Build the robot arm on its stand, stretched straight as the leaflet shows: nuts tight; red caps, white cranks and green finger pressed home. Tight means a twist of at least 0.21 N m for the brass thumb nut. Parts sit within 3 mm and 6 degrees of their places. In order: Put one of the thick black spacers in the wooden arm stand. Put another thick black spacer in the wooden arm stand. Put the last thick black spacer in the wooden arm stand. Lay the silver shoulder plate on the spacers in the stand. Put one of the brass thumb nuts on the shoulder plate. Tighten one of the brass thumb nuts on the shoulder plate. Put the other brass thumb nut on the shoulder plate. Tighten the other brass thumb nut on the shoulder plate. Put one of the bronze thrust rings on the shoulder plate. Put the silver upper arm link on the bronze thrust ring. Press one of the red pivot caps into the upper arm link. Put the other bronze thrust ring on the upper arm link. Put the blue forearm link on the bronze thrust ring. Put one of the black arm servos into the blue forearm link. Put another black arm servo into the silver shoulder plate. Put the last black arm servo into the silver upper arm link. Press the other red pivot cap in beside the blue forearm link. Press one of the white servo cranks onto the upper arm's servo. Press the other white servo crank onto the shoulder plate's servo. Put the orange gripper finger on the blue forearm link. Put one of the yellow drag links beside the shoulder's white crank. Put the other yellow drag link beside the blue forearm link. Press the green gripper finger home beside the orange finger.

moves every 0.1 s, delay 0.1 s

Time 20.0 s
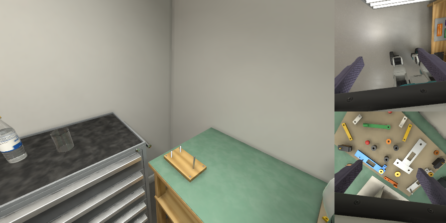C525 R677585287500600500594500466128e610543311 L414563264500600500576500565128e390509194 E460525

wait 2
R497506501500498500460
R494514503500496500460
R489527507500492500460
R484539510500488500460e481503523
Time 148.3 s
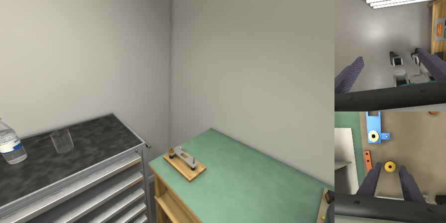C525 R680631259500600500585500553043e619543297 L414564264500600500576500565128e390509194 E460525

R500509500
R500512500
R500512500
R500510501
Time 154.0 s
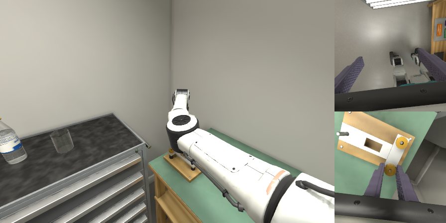C525 R515620404501600499418501557027e510554329 L414564264500600500576500565128e390509194 E460525

hold
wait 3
R501500500
R501500500
hold
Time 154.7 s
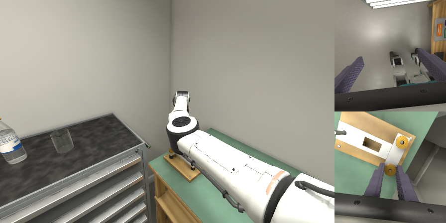C525 R515622404500600500418500557027e510555329 L414564264500600500576500565128e390509194 E460525

hold
R501501501
R501502501
R500504500
R500505500
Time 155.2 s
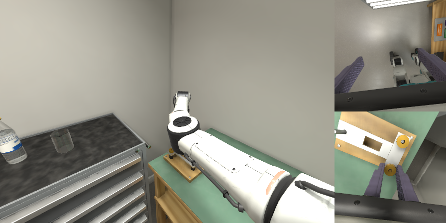C525 R516622404500600500418500557027e510555329 L414564264500600500576500565128e390509194 E460525

R500505500
R500504500
hold
hold
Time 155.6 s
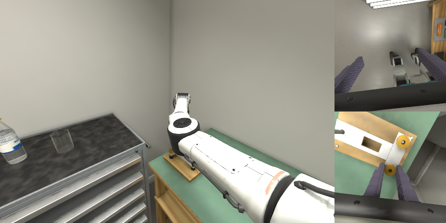C525 R516624404500600500418500557027e511556329 L414564264500600500576500565128e390509194 E460525

R500501500500508500500
R500500500500518500500
R500500500500534500500
R500500500500548500500
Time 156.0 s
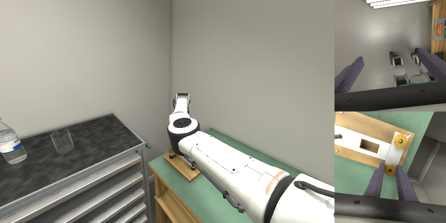C525 R516624404500600500426500567027e511556329 L414564265500600500576500565128e390509194 E460525

R500500500500553500500
R500500500500554500500
R500500500500555500500
R500500500500555500500
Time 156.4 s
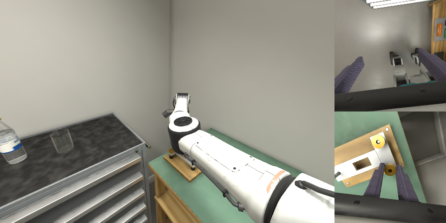C525 R515624404501600500493500600027e511555329 L414564264500600500576500565128e390509194 E460525

R500500500500555500500
R500500500500555500500
R500500500500555500500
R500500500501555500500
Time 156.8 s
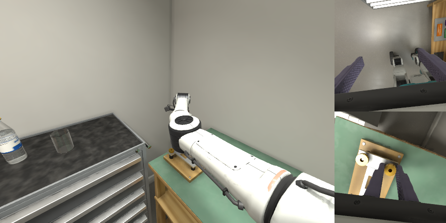C525 R515624404500600500570500572027e511554330 L414564264500600500576500565128e390509194 E460525

R500500500501555500500
R500500500500555500500
R500500500500555500500
R500500500500555500500
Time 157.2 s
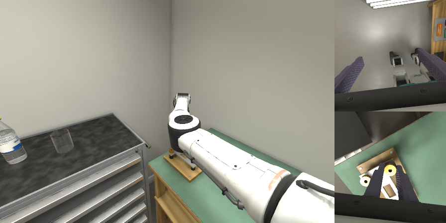C525 R515624404500600500600500497027e510553329 L414564264500600500576500565128e390509194 E460525

R500500500500555500500
R500500500500554500500
R500500500500554500500
R500500500500555500500
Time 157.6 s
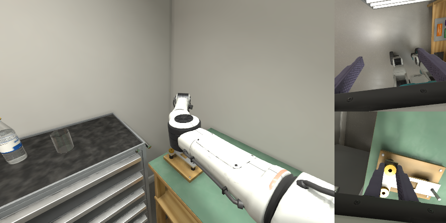C525 R515624404500600500565500424027e510553329 L414564264500600500576500565128e390509194 E460525

R500500500500555500500
R500500500500555500500
R500500500500555500500
R500500500500555500500
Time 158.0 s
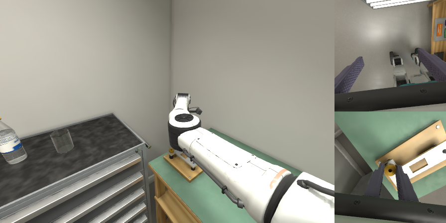C525 R515625404500600500487500401027e510552329 L414564264500600500576500565128e390509194 E460525

R500500500500555500500
R500500500500555500500
R500500500500555500500
R500500500500551500500
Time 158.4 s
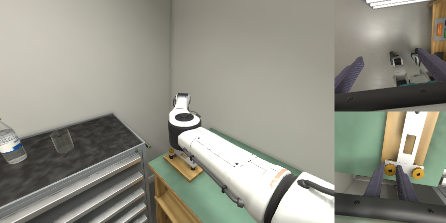C525 R515625404500600500418500443027e510552329 L414564264500600500576500565128e390509194 E460525

R500500500500532500500
hold
R500500500500502500500
hold
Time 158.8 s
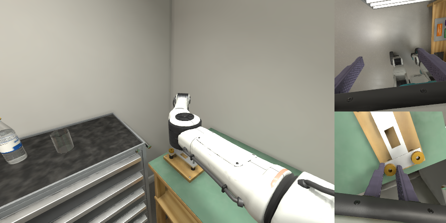C525 R515625404500600500401500488027e510552329 L414564264500600500576500565128e390509194 E460525

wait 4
R500501500
hold
hold
R500501500500500500510
R500501500500500500507
hold
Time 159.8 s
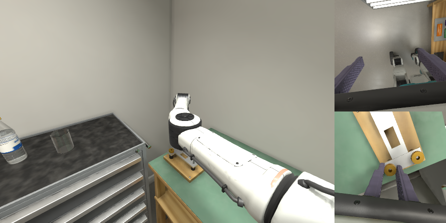C525 R515625404500600500401500489027e510552330 L414564265500600500576500565128e390509195 E460525

hold
R500500500500488500500
R500499500500466500500
R500500500500451500500
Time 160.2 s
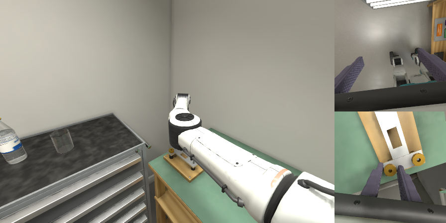C525 R515625404500600500403500474034e510552329 L414564264500600500576500565128e390509194 E460525

R500500500500446500500
R500500500500445500500
R500500500500445500500
R500500500500446500500e500504499
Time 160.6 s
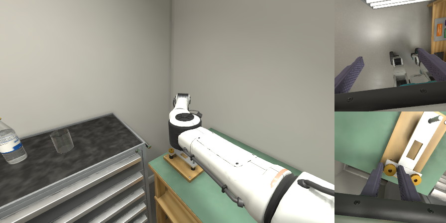C525 R515625404500600500452500412034e510552329 L414564264500600500576500565128e390509194 E460525

R500500500500446500500
R500500500500445500500
R500500500500445500500
R500500500500446500500
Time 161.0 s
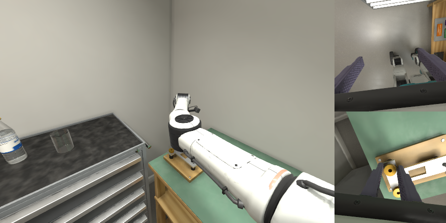C525 R515625404500600500533500405034e511553329 L414564264500600500576500565128e390509194 E460525

R500500500500446500500
R500500500500446500500
R499500500500445500500
R499500500500445501500
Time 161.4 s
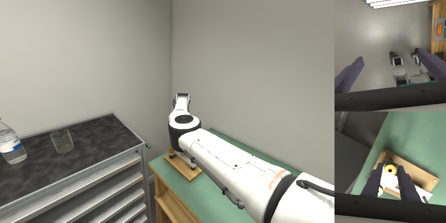C525 R515625404500600500591499460034e511553329 L414564264500600500576500565128e390509194 E460525

R500500500500446501500
R501500500500446500500
R500500500500445500500
R500500500500445500500
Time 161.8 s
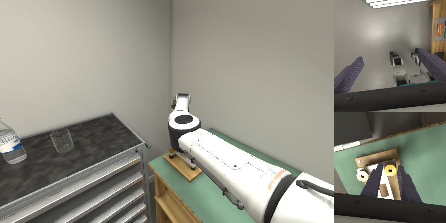C525 R515625404500600500592500540034e511554329 L414564264500600500576500565128e390509194 E460525

R501500500500446500500
R500500500500446500500
R500500500500446500500
R499500500500446500500
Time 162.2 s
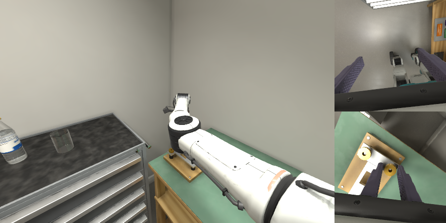C525 R515625404500600500532500595034e511554329 L414564264500600500576500565128e390509194 E460525

R499500500500445500500
R500500500500445500500e501505500
R501500500500446500500
R501500500500446500500
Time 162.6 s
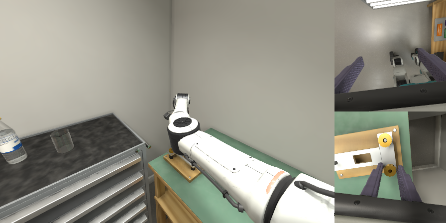C525 R515625404500600500452500588034e510555329 L414564265500600500576500565128e390509194 E460525

R500500500500446500500
R500500500500458500500
R500500500499480500500
hold
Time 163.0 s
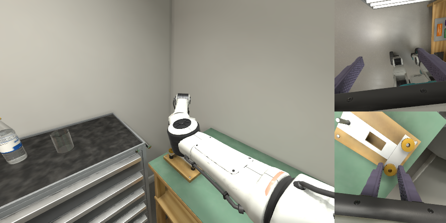C525 R515625404500600500408500538034e511556329 L414564264500600500576500565128e390509194 E460525

R500500500500499500500
R500500500501500500466
hold
hold
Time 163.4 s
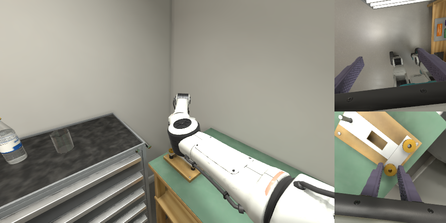C525 R515625404500600500407500537034e511556329 L414564264500600500576500565128e390509194 E460525

hold
hold
hold
R500500500500512500500
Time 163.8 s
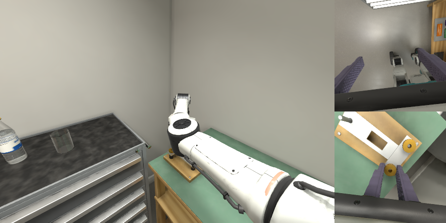C525 R515625404500600500407500537027e511556329 L414564264500600500576500565128e390509194 E460525

R500500500500534500500
R500500500500550500500
R500500500500554500500
R500500500500554500500
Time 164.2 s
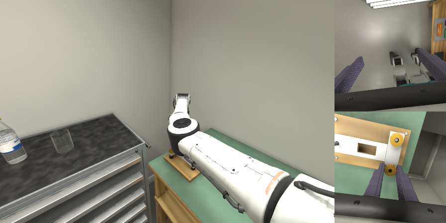C525 R515625404500600500440500580027e510556329 L414564264500600500576500565128e390509194 E460525

R500500500500554500500
R500500500500555500500
R500500500500555500500
R500500500500554500500
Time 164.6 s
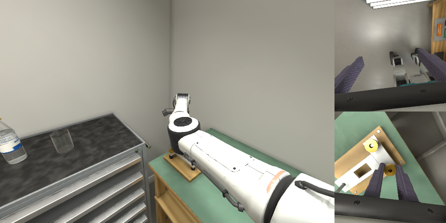C525 R515625404500600500518500598027e510555329 L414564264500600500576500565128e390509194 E460525

R499500500500554500500
R499500500500555500500
R500500500500555501500
R500500500500554500500
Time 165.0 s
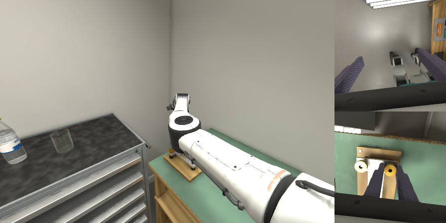C525 R515625404500600500585500553027e511554329 L414564264500600500576500565128e390509194 E460525

R500500500500554500500
R500500500500555500500
R500500500500555500500
R500500500500555500500
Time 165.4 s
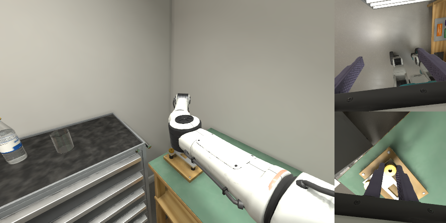C525 R515625404500600500596500474027e511554330 L414564264500600500576500565128e390509194 E460525

R499500500500554500500
R500500500500554500500
R500500500500555500500
R500500500500555500500
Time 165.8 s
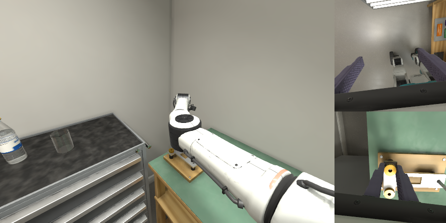C525 R515625404500600500546500411027e511553329 L414564264500600500576500565128e390509194 E460525

R500500500500554500500
R500500500500554500500
R500500500500555500500
R500500500500555500500
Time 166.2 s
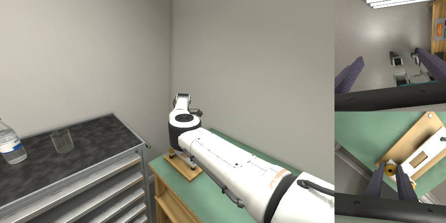C525 R515625404500600500466500406027e510553329 L414564264500600500576500565128e390509194 E460525

R500500500500555500500
R500500500500554500500
R500500500500554500500
R500500500500542500500
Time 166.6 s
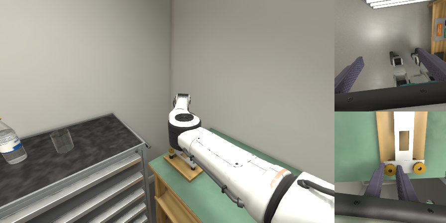C525 R515625404500600500408500461027e510552329 L414564264500600500576500565128e390509194 E460525

R500500500500521500500
hold
hold
R500500500500499500510
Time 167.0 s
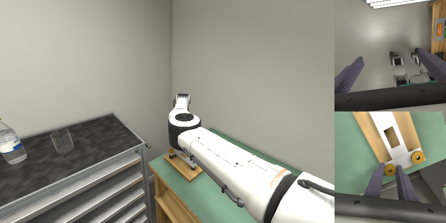C525 R515625404500600500401500489027e510552329 L414564264500600500576500565128e390509194 E460525

R500500500500500500507
hold
hold
R500500500500496500500
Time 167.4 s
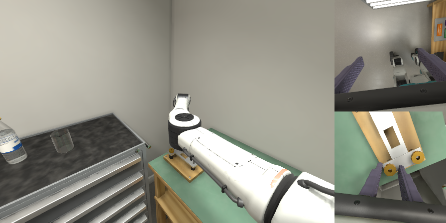C525 R515625404500600500401500490036e510552329 L414564264500600500576500565128e390509194 E460525

R500500500500477500500
R500500500500456500500
R500500500500447500500
R500500500500446500500
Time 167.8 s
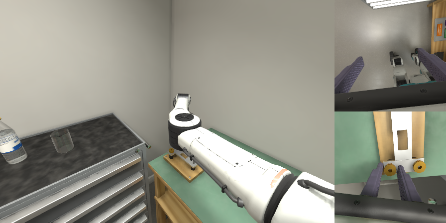C525 R515625404500600500415500447034e510552329 L414564264500600500576500565128e390509194 E460525

R500500500500445499500
R500500500500445499500
R500500500500446500500e500504499
R500500500500446500500
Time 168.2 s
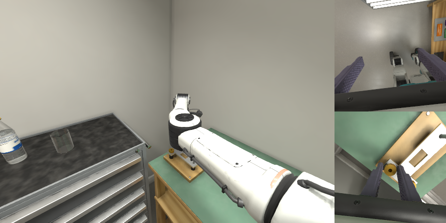C525 R515625404500600500481500402034e510552329 L414564264500600500576500565128e390509194 E460525

R500500500500445500500
R499500500500445500500
R500500500500446500500
R500500500500446500500
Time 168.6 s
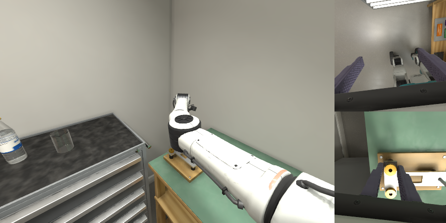C525 R515625404500600500560500420034e510553329 L414564264500600500576500565128e390509194 E460525

R500500500500446500500
R500501500500445500500
R500501500500445500500
R500500500500446500500
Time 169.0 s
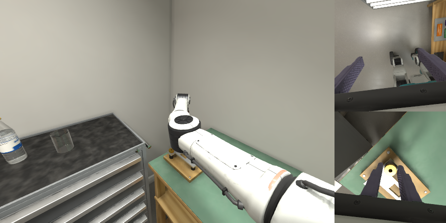C525 R515625404500600500599500490034e510554329 L414564264500600500576500565128e390509194 E460525

R500499500500446500500
R500500500500445500500
R500500500500445500500
R500500500499446500500
